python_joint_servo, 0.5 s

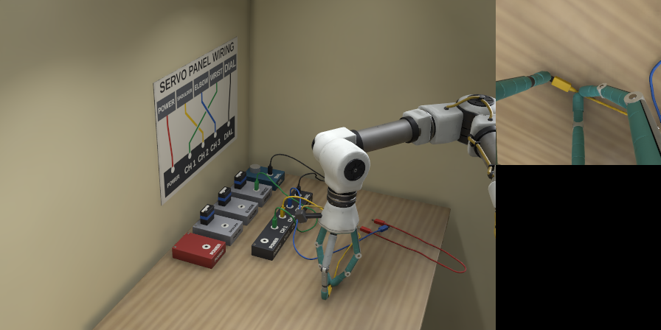R joints -21 97 33 121 -85 83 -44, 432 -345 773, 2 4 -100, -19 -98 -4, 28, tips 0 -50 200, 6 4 200, -3 2 198. Torso joints 169. Base. Camera 394 702 1587, 19 -87 -46, -98 -22 1
arm.servo_j([-0.362, 1.696, 0.580, 2.111, -1.485, 1.453, -0.769])
arm.gripper.move(0.028)
arm.move_thumb(0.000, -0.050, 0.200)
arm.move_index(0.006, 0.004, 0.200)
arm.move_middle(-0.003, 0.002, 0.198)
torso.move(0.169)
base.move(0.000, 0.000, 0.000)

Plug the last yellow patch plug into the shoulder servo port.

arm.servo_j([-0.364, 1.730, 0.614, 2.114, -1.449, 1.474, -0.761])
arm.gripper.move(0.029)
arm.move_thumb(0.000, -0.046, 0.200)
arm.move_index(0.011, 0.006, 0.200)
torso.move(0.167)
